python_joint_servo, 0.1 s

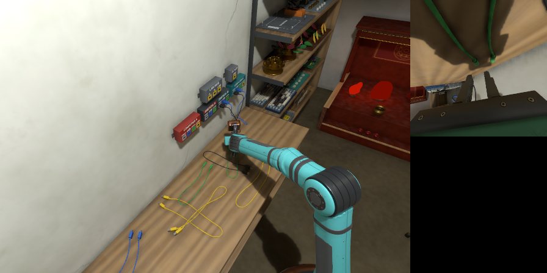R joints 22 15 105 115 -19 -103, 838 -382 49, 58 -55 -60, 69 72 0, 26. Camera 213 449 1037, 52 -51 -68, -73 -68 -6
arm.servo_j([0.379, 0.261, 1.835, 2.010, -0.338, -1.792])
arm.gripper.move(0.026)

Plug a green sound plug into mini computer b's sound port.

arm.servo_j([0.379, 0.285, 1.846, 1.916, -0.333, -1.687])
